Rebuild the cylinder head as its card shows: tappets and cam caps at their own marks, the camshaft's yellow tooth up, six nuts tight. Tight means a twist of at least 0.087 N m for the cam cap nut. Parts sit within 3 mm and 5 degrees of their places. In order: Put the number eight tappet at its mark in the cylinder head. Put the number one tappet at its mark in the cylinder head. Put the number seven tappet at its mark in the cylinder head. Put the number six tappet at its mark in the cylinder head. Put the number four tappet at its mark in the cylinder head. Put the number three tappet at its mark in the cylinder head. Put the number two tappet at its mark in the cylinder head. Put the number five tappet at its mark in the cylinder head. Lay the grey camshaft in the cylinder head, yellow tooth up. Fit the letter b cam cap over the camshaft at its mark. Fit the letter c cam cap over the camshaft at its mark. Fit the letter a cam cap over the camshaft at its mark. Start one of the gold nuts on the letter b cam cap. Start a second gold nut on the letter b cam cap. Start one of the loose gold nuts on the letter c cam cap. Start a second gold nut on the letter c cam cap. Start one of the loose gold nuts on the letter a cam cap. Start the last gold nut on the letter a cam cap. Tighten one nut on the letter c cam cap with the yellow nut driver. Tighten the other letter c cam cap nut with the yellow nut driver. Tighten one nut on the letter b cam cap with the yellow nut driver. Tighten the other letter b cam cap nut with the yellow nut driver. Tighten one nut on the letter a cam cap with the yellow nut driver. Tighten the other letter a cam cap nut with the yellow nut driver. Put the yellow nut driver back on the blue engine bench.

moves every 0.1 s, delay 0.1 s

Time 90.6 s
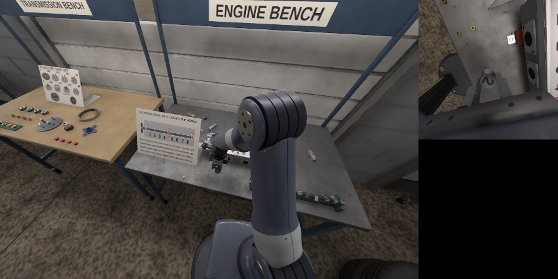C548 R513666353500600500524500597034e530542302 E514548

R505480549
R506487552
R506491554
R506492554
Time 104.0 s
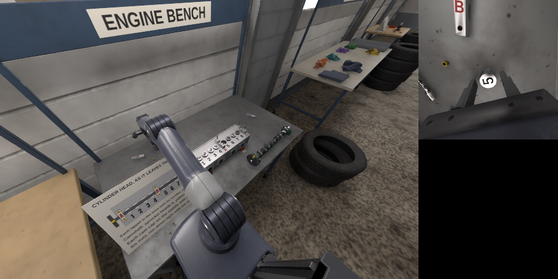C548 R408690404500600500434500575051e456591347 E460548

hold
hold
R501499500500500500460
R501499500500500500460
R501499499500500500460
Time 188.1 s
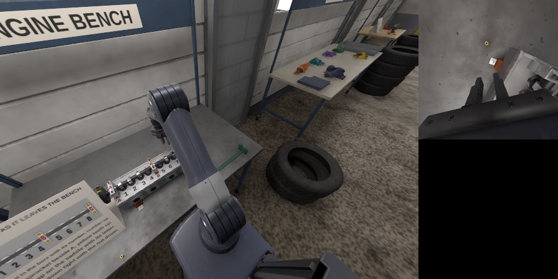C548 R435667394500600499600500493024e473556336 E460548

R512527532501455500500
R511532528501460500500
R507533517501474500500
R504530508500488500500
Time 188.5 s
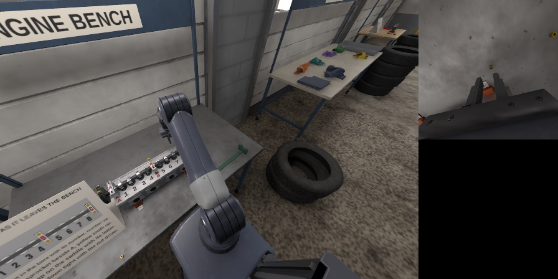C548 R439680406500600500585500552024e474569347 E460548

R502518502500496500500
R501507500
hold
hold
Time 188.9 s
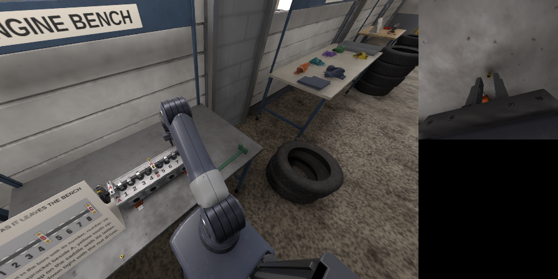C548 R440686408500600500582500558024e473575350 E460548

R501500499
R502507498501498500500
R503514498500496500500
R502516498
R501512499
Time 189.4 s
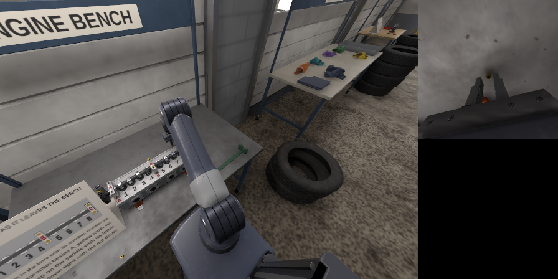C548 R441691407501600499580500561024e472578352 E460548

R501508499
R501504499
hold
hold
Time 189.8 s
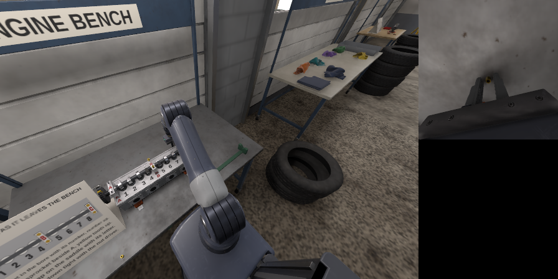C548 R441694407500600500580500561024e472579352 E460548

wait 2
R501499499501499501476
hold
R500499500500500500500
hold
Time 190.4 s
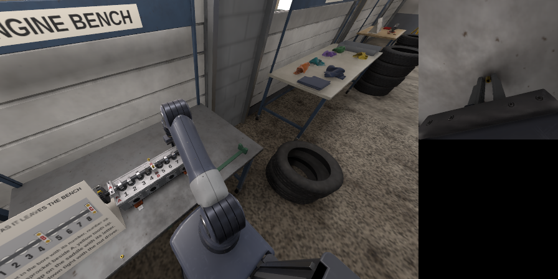C548 R441694407500600500579500561010e472579352 E460548

hold
hold
R501491499
R501476499
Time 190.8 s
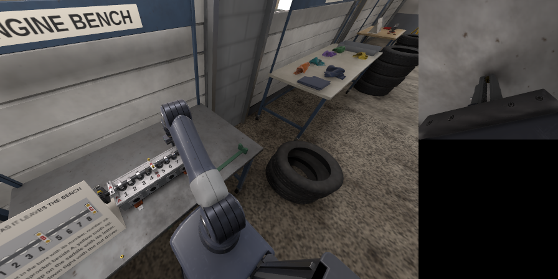C548 R441693407500600500579500561009e472578352 E460548

R502461498500499500500
R504452496500496500500
R506449493500492500500
R510448489500487500500
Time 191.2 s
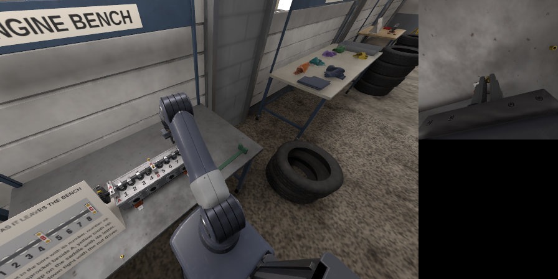C548 R442677406500600500577500564009e475569348 E460548

R514452483500480500500
R518456479499474500500
R522459474499468499500
R526465469500463499500
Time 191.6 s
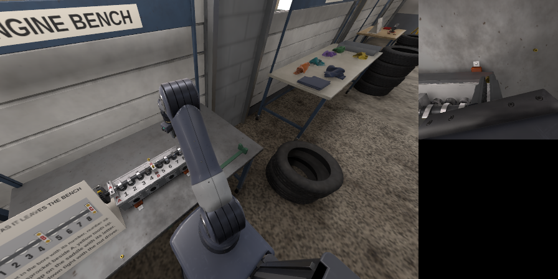C548 R449655397500600500546500589009e483550334 E460548

R528469466500459500500
R530472465500457500500
R530483465499457499500
R528500467499459499500
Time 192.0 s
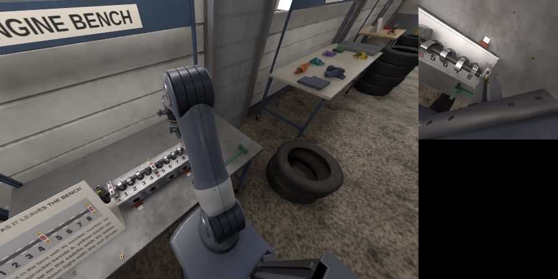C548 R460644385499600501493499600009e490540323 E460548

R521515475499469500500
R511522488500484500500
R504521496
R501512499
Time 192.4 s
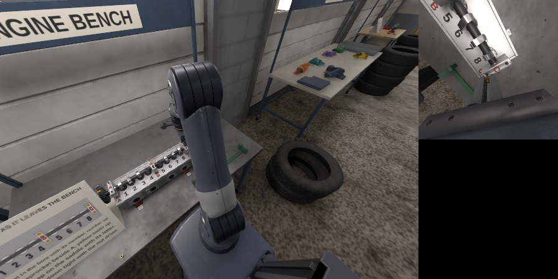C548 R467650376500600500457500590009e494536318 E460548

R500503499500500500500
R500500499
hold
hold
R502501499
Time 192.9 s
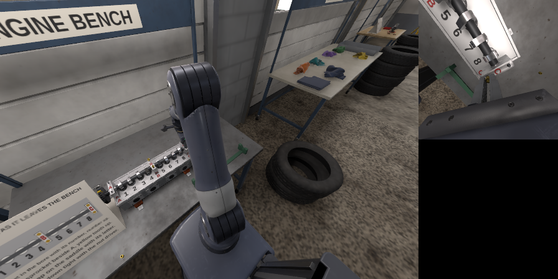C548 R467652376500600500457500590009e494537319 E460548

R503501499
R502501499
R501501499
R501502500
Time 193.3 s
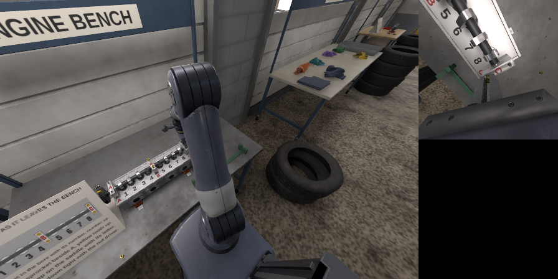C548 R468653376500600500457500590009e494537319 E460548

R501503500
R500504500
R500503499500504500500
R500501500500525500500
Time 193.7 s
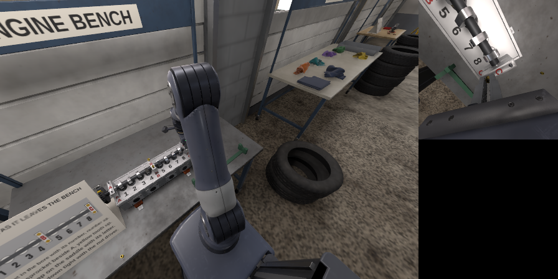C548 R468654376500600500458500591009e493537320 E460548

R500501500500547500500
R500501500500557500500
R500501500500560500500
R500501500500561500500
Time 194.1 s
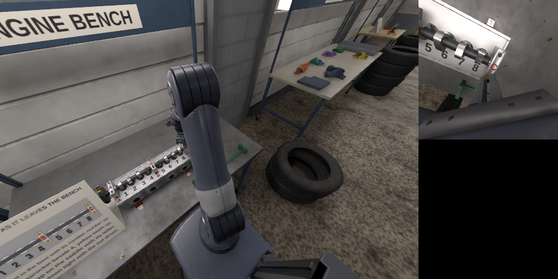C548 R468654376500600500535500594009e493537320 E460548

R500501500500561500500
R500501500500560500500
R500501500500561500500
R500501500500560500500
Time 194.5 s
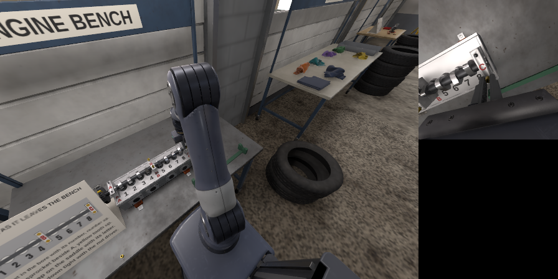C548 R468654376500600500595500531009e493538320 E460548

R500501500500561500500
R501501500501561500500
R501501500501560500500
R501501500500560500500
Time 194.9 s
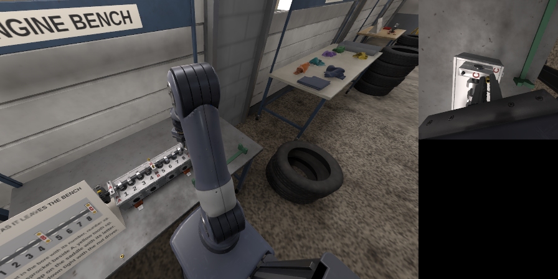C548 R468654376500600500584500446009e494537320 E460548

R501501500500561500500
R501501500500560500500
R501501500500561500500
R501501500500562500500
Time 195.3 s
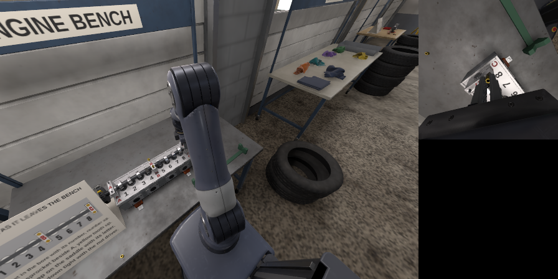C548 R468654376500600500510500400009e494537320 E460548

R501501500500561500500
R501501500500560500500
R501501500500557500500
R501501500500536500500
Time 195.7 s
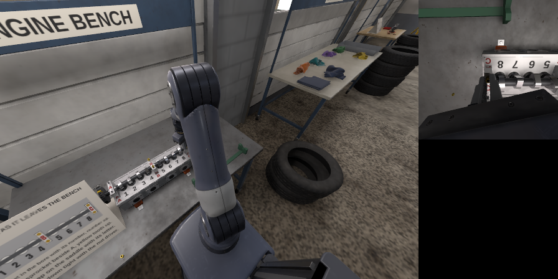C548 R468654376500600500430500429009e494538320 E460548

R501501500500513500500
R501501500500503500500
hold
hold
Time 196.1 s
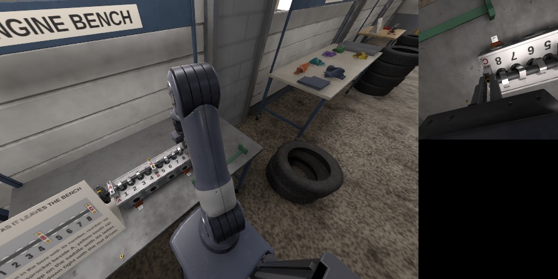C548 R468654376500600500422500438009e494538320 E460548

R501500500
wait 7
R501500500500500500515
hold
hold
R500499499
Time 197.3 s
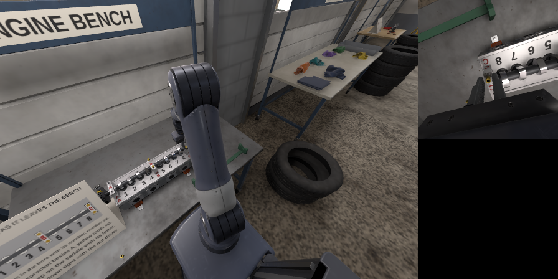C548 R468655376500600500422500438024e494538320 E460548

hold
R501489501500498500500
R501475505500494500500
R502477515500482500500
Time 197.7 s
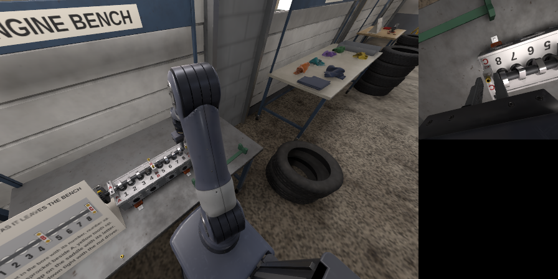C548 R468653376500600500423500437024e494537319 E460548

R503494529500466500500
R504512540500456500500
R504523543500453500500
R505528542501452500500
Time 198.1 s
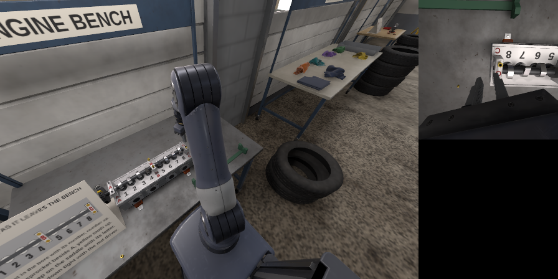C548 R469651390500600500465500406024e493543329 E460548

R505530541501452500500
R504529541501452500500
R504530542500451500500
R504529541500453500500
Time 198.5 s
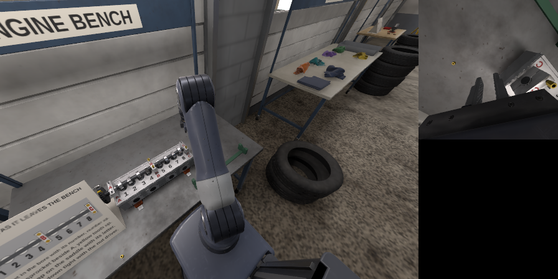C548 R470662406500600500527500404024e492553341 E460548

R504529541501452500500
R504529542501451501500
R505529541501452501500
R504528535501460500500
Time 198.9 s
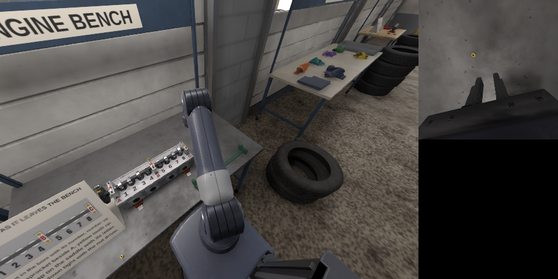C548 R472675424500600499583500445024e491571355 E460548

R502525524501472500500
R501519514501483500500
R501509506501492500500
hold
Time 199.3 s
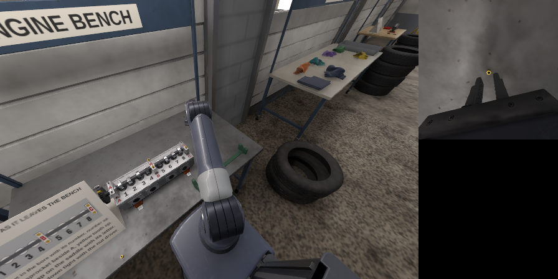C548 R472686435500600500599500487024e491587363 E460548

hold
R500499499500500500500
hold
hold
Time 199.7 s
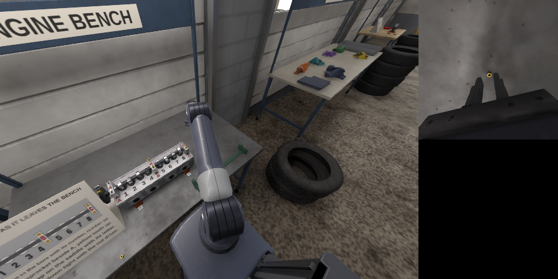C548 R473686436500600500599500489024e491588363 E460548

R501504499
R502512498500499500500
R502516497
R501515498
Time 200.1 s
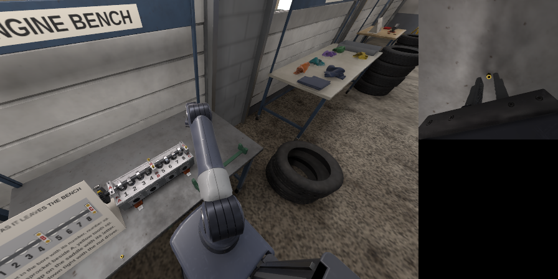C548 R473690435500600500599500490024e491589364 E460548

R501510499
R500505499
R500501499
hold
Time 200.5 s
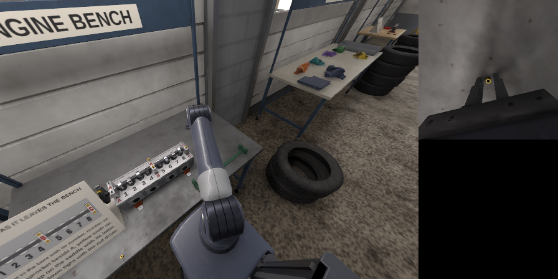C548 R473694435500600500599500490024e491592365 E460548

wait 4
R500499499
hold
hold
R500499499500500500476
hold
hold
hold
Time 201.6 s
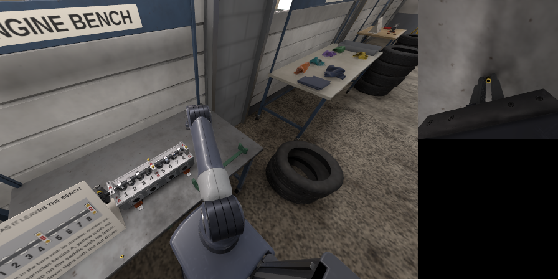C548 R473694435500600500599500490009e491592365 E460548

hold
hold
R500495498500499500500
R500481496500495500500
R498467491500488500500
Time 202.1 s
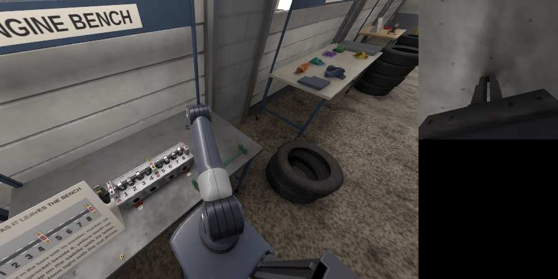C548 R473692435500600500600500492009e491591364 E460548

R495463482500473500500
R492465473500460500500
R491469469500454500500
R491471468500452500500
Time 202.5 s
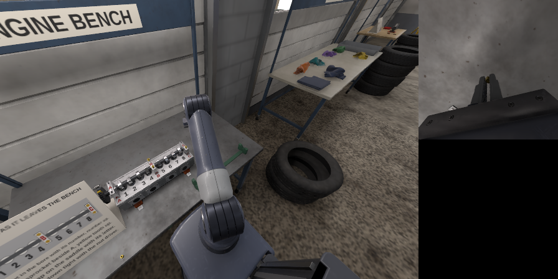C548 R470676425500600501590500544009e490572356 E460548

R491473468499453500500
R491472468499452500500
R491472468500451500500
R492472468500452500500
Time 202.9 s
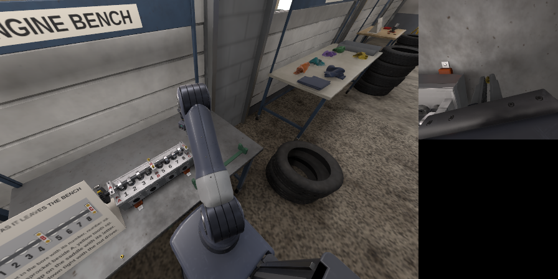C548 R466665411500600500539500592009e489558345 E460548

R492472468500452500500
R491472469499452500500
R491473469499453500500
R491473468500452500500
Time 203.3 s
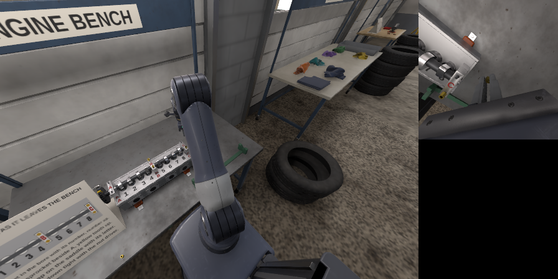C548 R462653398500600500469500595009e490547333 E460548

R492477469500453500500
R492485471500456500500
R495504481500470500500
R498518491500485500500
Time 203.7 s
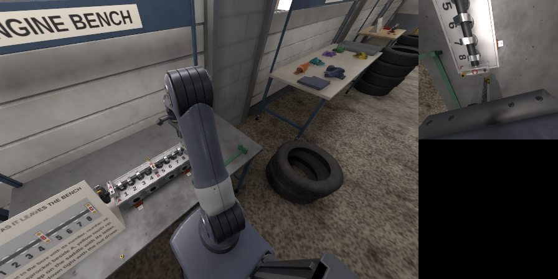C548 R459648387500600501421500561009e490541325 E460548

R500516497499495500500
R500507499
hold
hold
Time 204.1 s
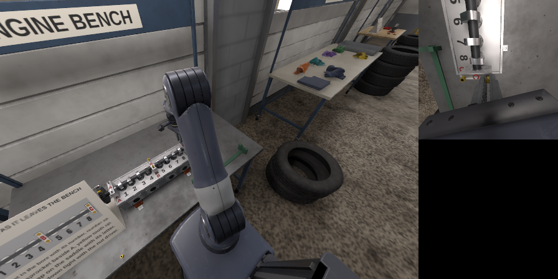C548 R459652386500600500418500557009e489542326 E460548

hold
R501500499
R502502499
hold
R501502500
R501502500
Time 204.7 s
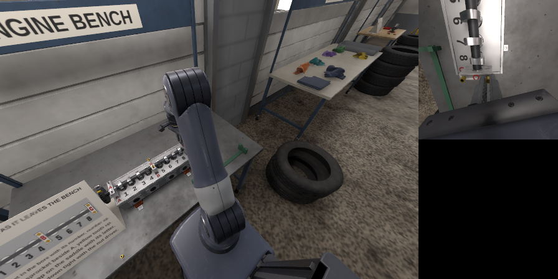C548 R459653386500600500418500557009e489542326 E460548

R501502499
R501503499
R500503499501503500500
R500502500501524500500
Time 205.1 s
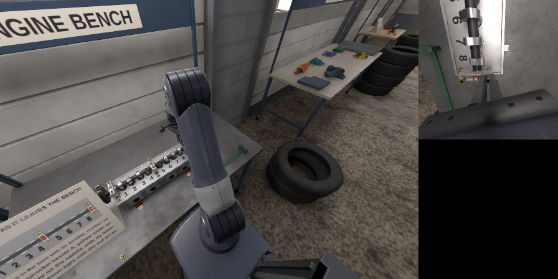C548 R459654386500600500419500559009e489543327 E460548

R500501500500547500500
R500501500500559500500
R500501500500560500500
R500501500500560501500
